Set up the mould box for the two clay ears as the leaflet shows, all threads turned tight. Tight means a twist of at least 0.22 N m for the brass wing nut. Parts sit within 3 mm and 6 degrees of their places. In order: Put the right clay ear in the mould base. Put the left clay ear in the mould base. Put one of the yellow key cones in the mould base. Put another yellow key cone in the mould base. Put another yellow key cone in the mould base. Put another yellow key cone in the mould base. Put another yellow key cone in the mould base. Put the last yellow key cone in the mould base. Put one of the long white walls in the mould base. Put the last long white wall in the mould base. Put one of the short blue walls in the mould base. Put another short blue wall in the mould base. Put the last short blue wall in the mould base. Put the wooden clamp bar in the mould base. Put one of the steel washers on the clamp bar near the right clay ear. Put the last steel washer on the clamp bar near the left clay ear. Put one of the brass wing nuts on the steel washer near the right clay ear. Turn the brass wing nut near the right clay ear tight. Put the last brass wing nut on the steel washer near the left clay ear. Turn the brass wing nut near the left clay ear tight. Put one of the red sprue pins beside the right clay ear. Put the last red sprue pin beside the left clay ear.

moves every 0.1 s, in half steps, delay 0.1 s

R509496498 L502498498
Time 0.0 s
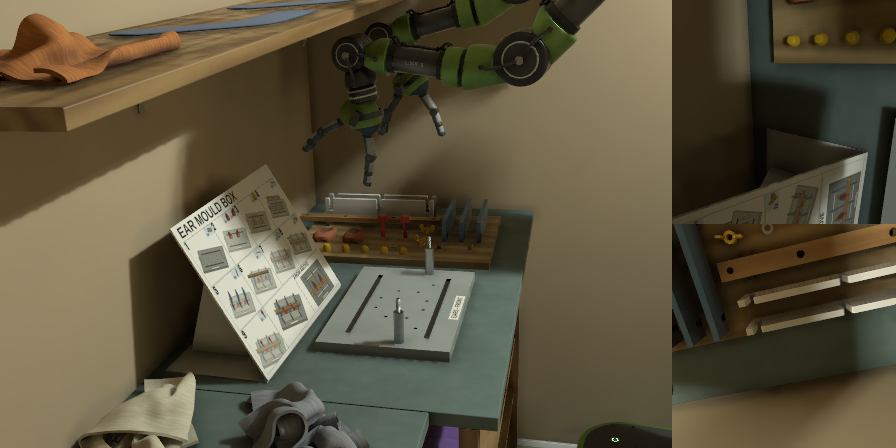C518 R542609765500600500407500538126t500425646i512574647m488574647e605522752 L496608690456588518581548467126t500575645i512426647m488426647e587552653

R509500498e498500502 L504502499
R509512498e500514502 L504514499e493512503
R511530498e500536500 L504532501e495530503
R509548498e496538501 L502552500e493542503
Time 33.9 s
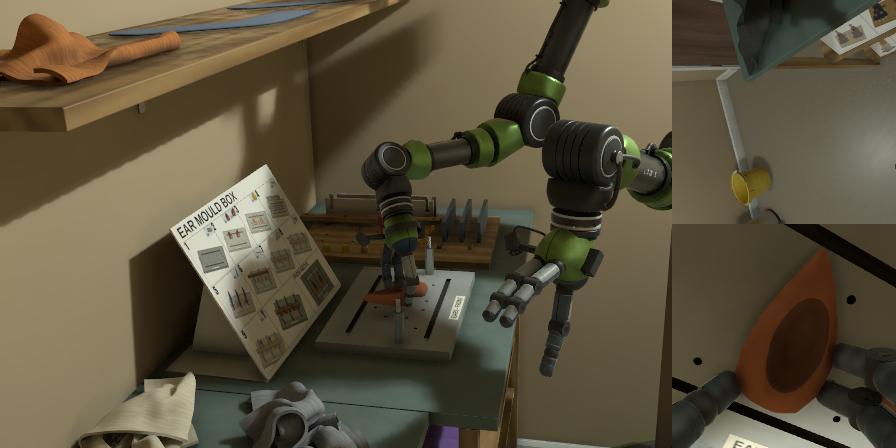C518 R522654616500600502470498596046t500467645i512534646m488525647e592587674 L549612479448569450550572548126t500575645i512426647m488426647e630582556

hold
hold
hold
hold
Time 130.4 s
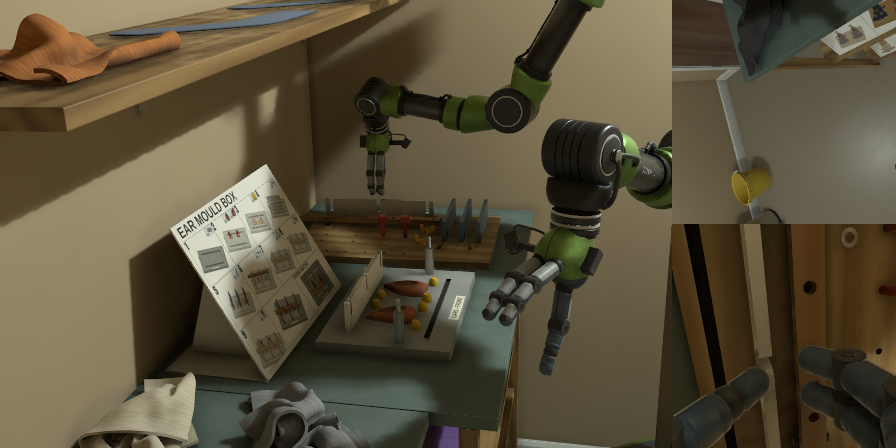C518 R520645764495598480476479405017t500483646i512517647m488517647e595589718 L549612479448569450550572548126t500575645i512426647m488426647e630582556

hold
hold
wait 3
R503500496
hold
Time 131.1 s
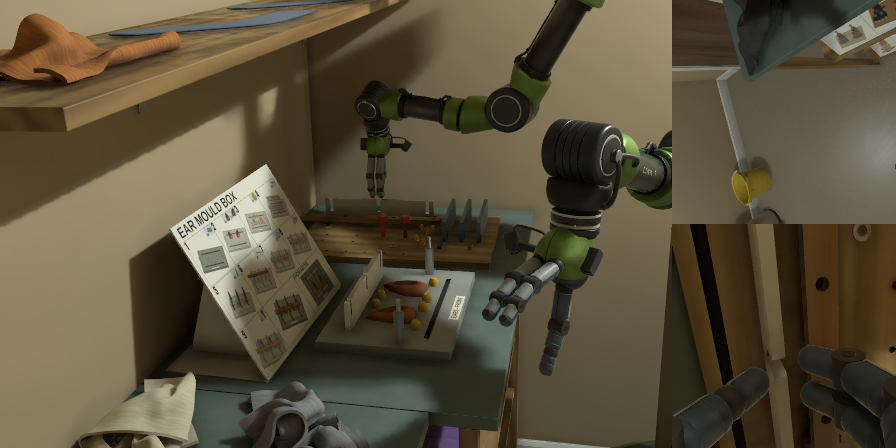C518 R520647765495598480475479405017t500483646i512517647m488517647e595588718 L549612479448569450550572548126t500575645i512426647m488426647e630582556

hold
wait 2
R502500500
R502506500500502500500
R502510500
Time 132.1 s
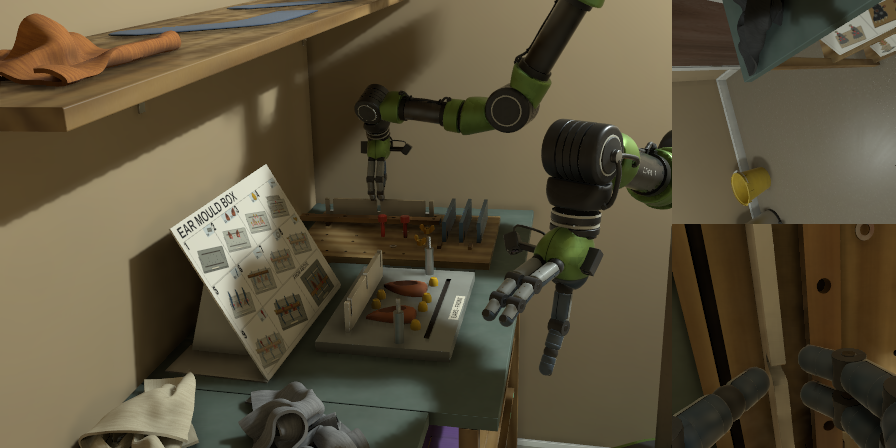C518 R520649764495598480474479406017t500483646i512517647m488517647e595589718 L549612479448569450550572548126t500575645i512426647m488426647e630582556

R502512500
R502512500
R502510500
R502512500
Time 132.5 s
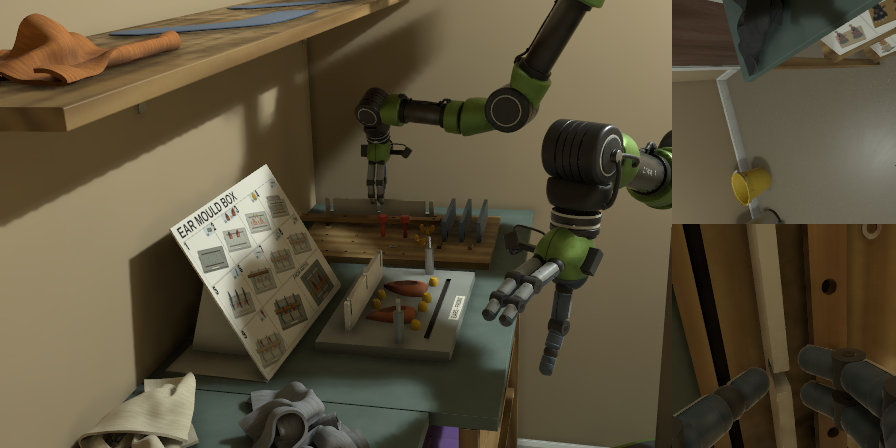C518 R520651764495598480474479406017t500483646i512517647m488517647e594588718 L549612479448569450550572548126t500575645i512426647m488426647e630582556

R502512500
hold
hold
hold
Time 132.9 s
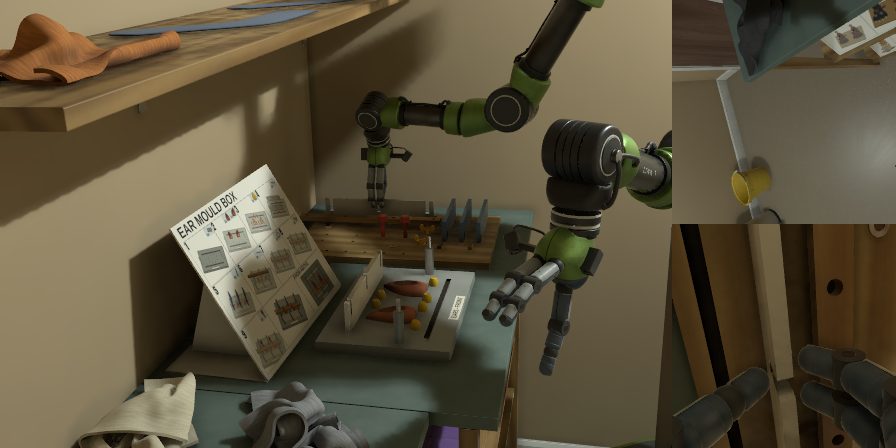C518 R520653765495598480474479406017t500483646i512517647m488517647e594588718 L549612479448569450550572548126t500575645i512426647m488426647e630582556

Rt500503500i500497500m500498500
Rt500506500i500494500m500495500
Rm500495500
Rt500506500i500494500m500494500
Rt500506500i500494500m500494500
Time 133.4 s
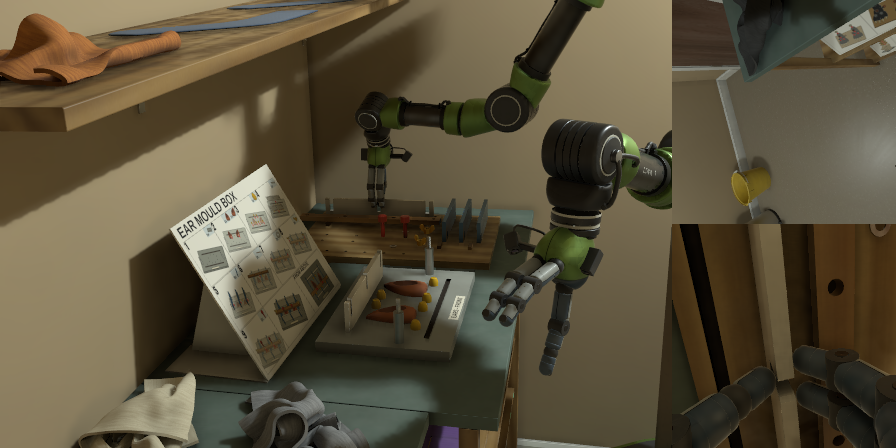C518 R520653765495598480474480406009t500487646i512512647m488513647e594588718 L549612479448569450550572548126t500575645i512426647m488426647e630582556

Rt500501499i500499499m500494499
Rt500508496i500493497m500494497
Rt500518490i500486493m500487493
Rt500527484i500479490m500481490
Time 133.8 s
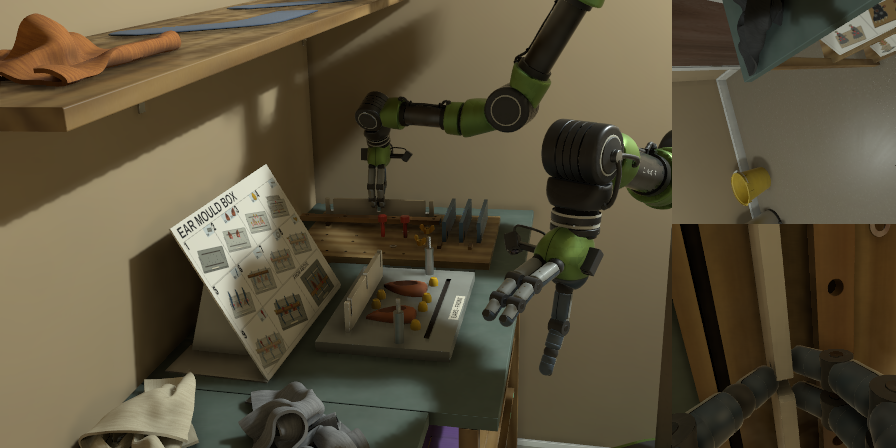C518 R520653765495598480474480406005t500489646i512510647m488510647e594588718 L549612479448569450550572548126t500575645i512426647m488426647e630582556

Rt500527484i500479490m500480490
R502494500t500525485
R502488500
R502482500t500524486
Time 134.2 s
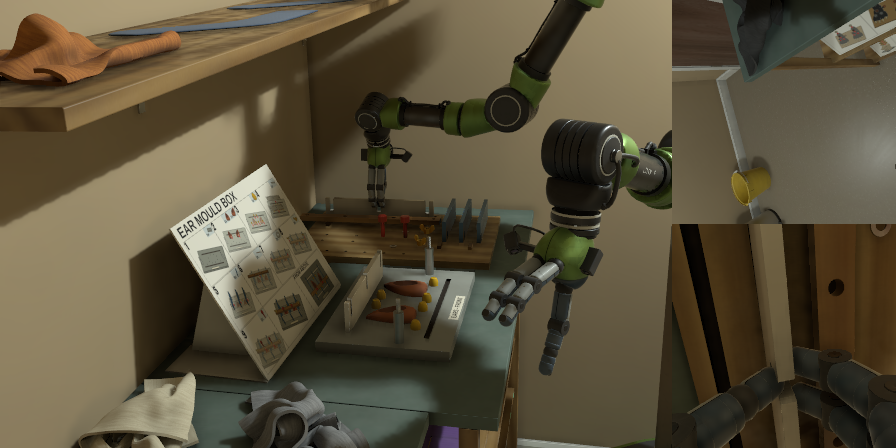C518 R520653765495598480474480406001t500491644i512509646m488509646e594588718 L549612479448569450550572548126t500575645i512426647m488426647e630582556

R502468498i500479490
R503448496
R505422487500496500500
R507398473500490500500
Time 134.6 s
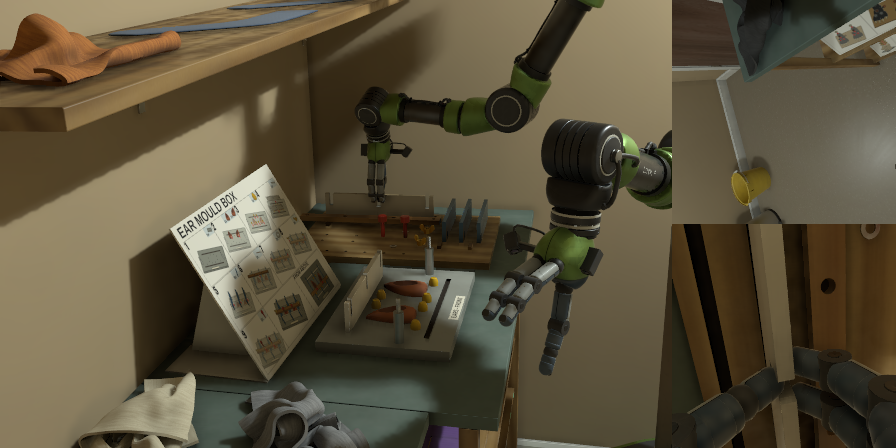C518 R520649764495598480474480406001t500491644i512509646m488509646e595589718 L549612479448569450550572548126t500575645i512426647m488426647e630582556

R510392447500482500500
R513398421498474500500
R516420397498468500500
R519442381498462500500
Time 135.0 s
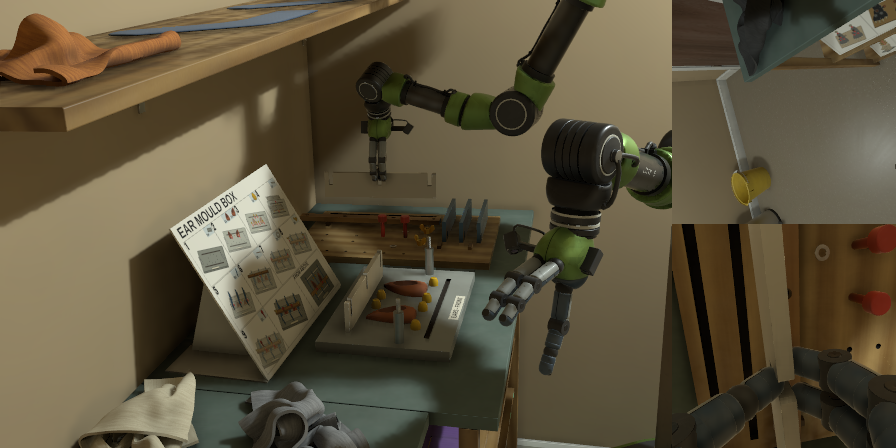C518 R521633757496598480482480404001t500491644i512509646m488509646e597590715 L549612479448569450550572548126t500575645i512426647m488426647e630582556

R519462369498458500500
R520478365498456500500
R522488364498456500500
R522496364500456500500
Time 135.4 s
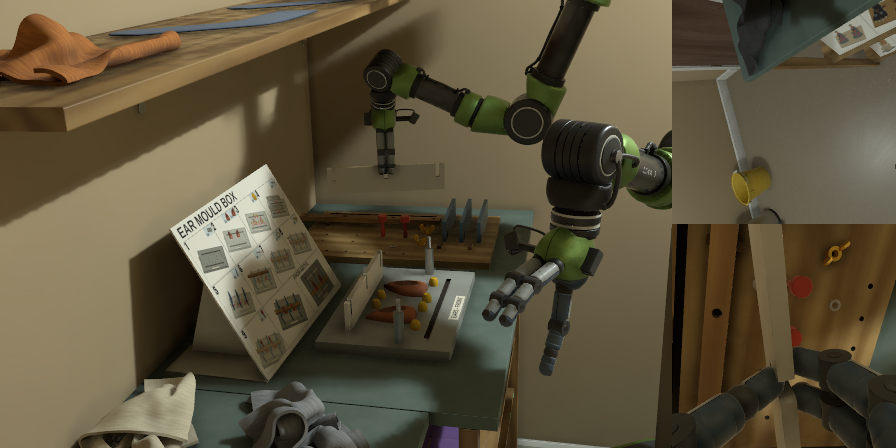C518 R524625737501598480504480402001t500491644i512509646m488509646e603594707 L549612479448569450550572548126t500575645i512426647m488426647e630582556

R522498364500456500500
R520498363498456500500
R520498363498456500500
R520498363498456500500
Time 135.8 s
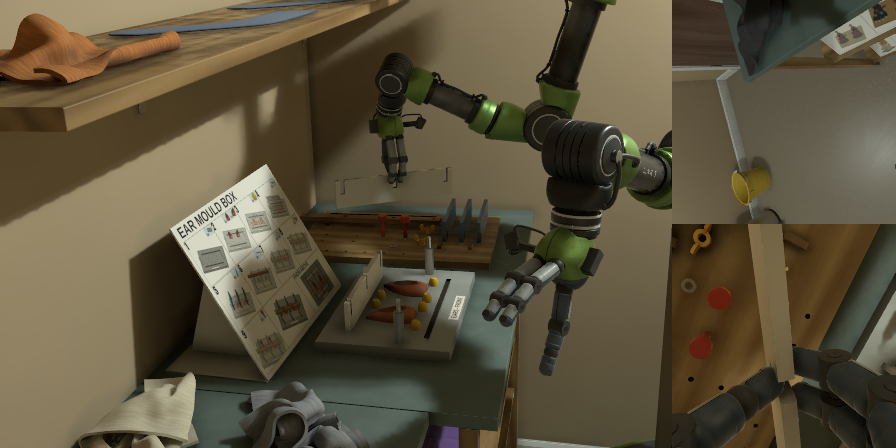C518 R527625717505598481525480405001t500491644i512509646m488509646e610596700 L549612479448569450550572548126t500575645i512426647m488426647e630582556

R520498363498456500500
R522498364498456500500
R522498364498456500500
R522498364498458500500
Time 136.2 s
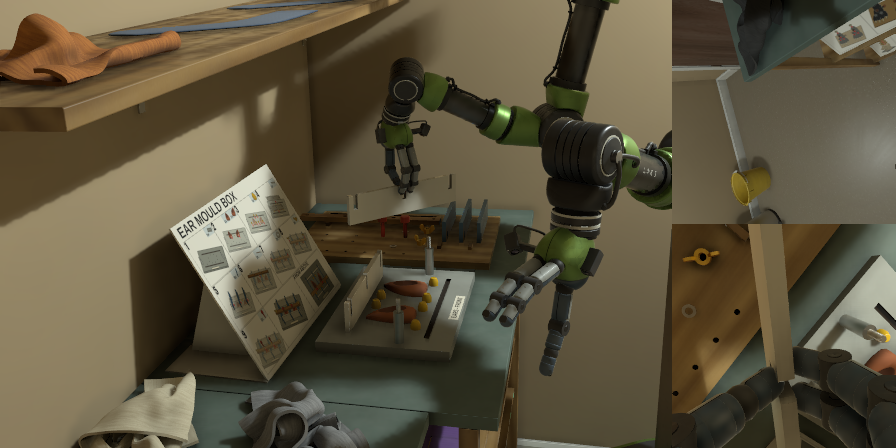C518 R530625694510598483548480415001t500491644i512509646m488509646e614597695 L549612479448569450550572548126t500575645i512426647m488426647e630582556

R520498363498458500500
R520498363498456500500
R520500365498456500500
R520500365498456500500
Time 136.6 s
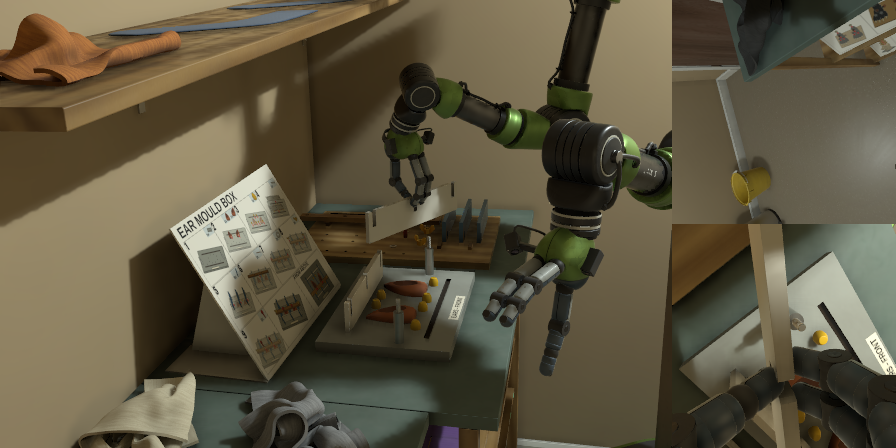C518 R534625668515598486570480432001t500491644i512509646m488509646e614597691 L549612479448569450550572548126t500575645i512426647m488426647e630582556

R520506365498458502500
R520514365498458502500
R521532370498458500500t500523487i500479489m500480489
R520550378498460500500
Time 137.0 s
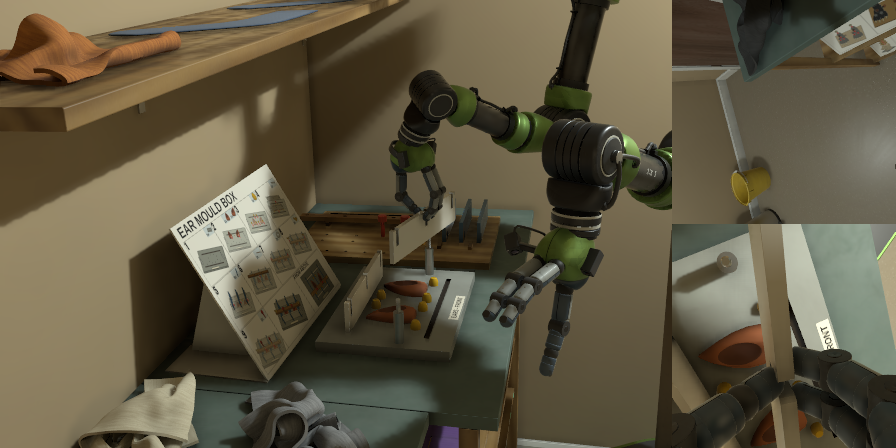C518 R537626646518598490585480451001t500491644i512509646m488509646e612596685 L549612479448569450550572548126t500575645i512426647m488426647e630582556

R516572397498466500500
R513592423498474500500
R509592453
R507580477498492502500
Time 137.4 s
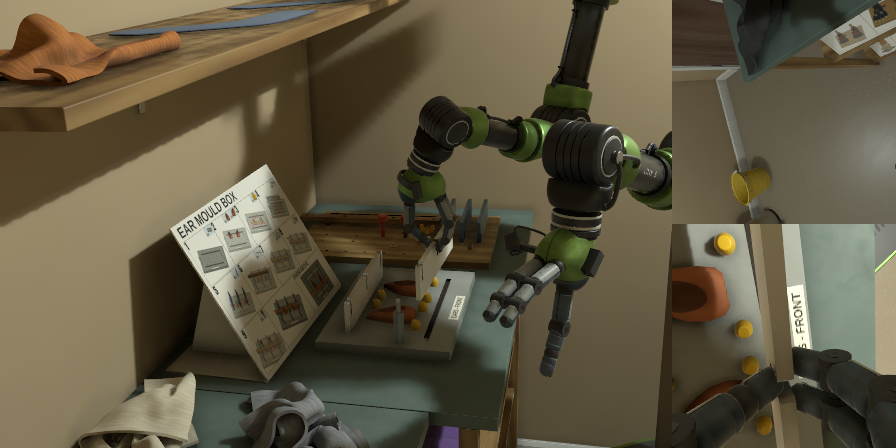C518 R539636627520598495593479470001t500491644i512509646m488509646e610595679 L549612479448569450550572548126t500575645i512426647m488426647e630582556

R503554493
hold
hold
hold
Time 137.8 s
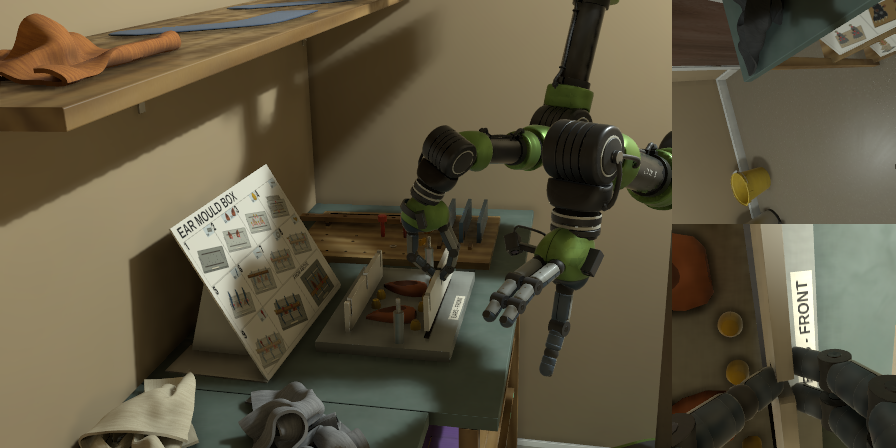C518 R540647624520598495594479473001t500491644i512509646m488509646e611595679 L549612479448569450550572548126t500575645i512426647m488426647e630582556

hold
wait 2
R499498504
R499498506
hold
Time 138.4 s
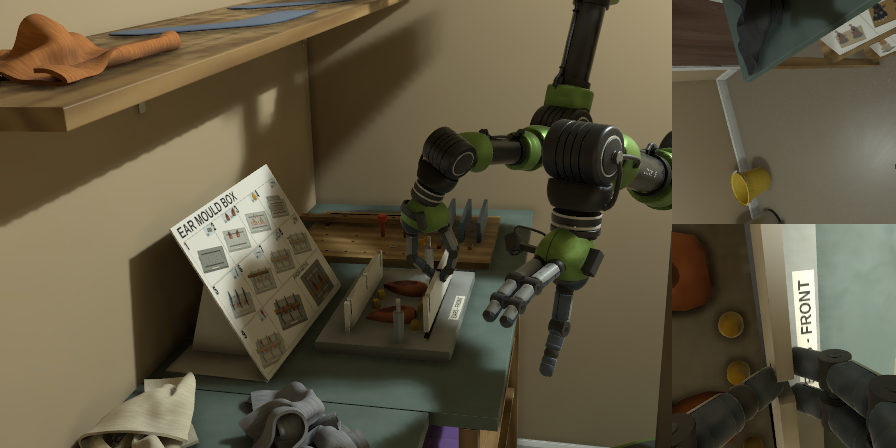C518 R540648624520598494594480473001t500491644i512509646m488509646e611595679 L549612479448569450550572548126t500575645i512426647m488426647e630582556

hold
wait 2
R504500503504500501500
R504502503508498500500
R504506503508498500500
